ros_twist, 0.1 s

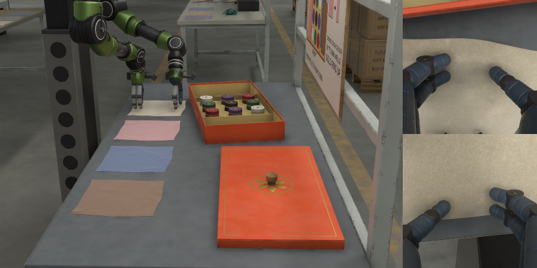R 133 76 823, 0 -1 -100, 4 -100 1, 47, tips 0 -32 145, 12 31 147, -12 31 147. L 291 83 823, 0 2 -100, 4 -100 -2, 46, tips 0 32 145, 12 -31 147, -12 -31 147. Base. Camera 672 -2089 1480, -12 93 -34, 99 12 -2

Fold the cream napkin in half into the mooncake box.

right_twist: {linear: {x: 0.000, y: 0.000, z: 0.000}, angular: {x: 0.00, y: 0.00, z: 0.00}}
right_gripper: {position: 0.046}
right_thumb: {thumb_x: 0.000, thumb_y: 0.000, thumb_z: 0.000}
right_index: {index_x: 0.000, index_y: 0.000, index_z: 0.000}
right_middle: {middle_x: 0.000, middle_y: 0.000, middle_z: 0.000}
left_twist: {linear: {x: 0.003, y: 0.010, z: -0.008}, angular: {x: 0.00, y: 0.00, z: 0.00}}
left_gripper: {position: 0.046}
left_thumb: {thumb_x: 0.000, thumb_y: 0.000, thumb_z: 0.000}
left_index: {index_x: 0.000, index_y: 0.000, index_z: 0.000}
left_middle: {middle_x: 0.000, middle_y: 0.000, middle_z: 0.000}
cmd_vel: {linear: {x: 0.000, y: 0.000}, angular: {z: 0.00}}
